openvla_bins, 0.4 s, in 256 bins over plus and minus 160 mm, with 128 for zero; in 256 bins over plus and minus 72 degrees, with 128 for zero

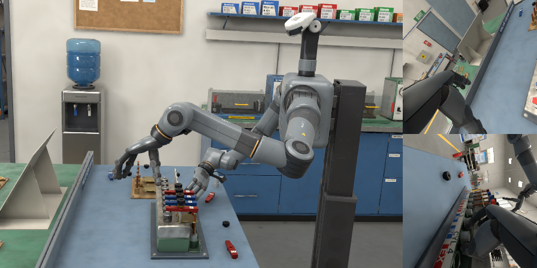R -53 251 1800, -67 74 -8, 13 2 -99, 18, tips 16 22 124, 26 70 125, 6 43 69, -13 41 61. L -178 127 1382, -12 99 8, 92 14 -36, 96, tips 17 13 122, 29 -106 123, 6 -107 125, -18 -107 121. Base. Camera 719, 5 -97 -23

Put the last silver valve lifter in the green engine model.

136 118 126 128 128 128 47 128 128 128 128 128 128 128 129 131 128 127 131 128 128 128 128 128 128 255 128 128 128 128 128 128 128 128 128 128 128 128 128 128 128
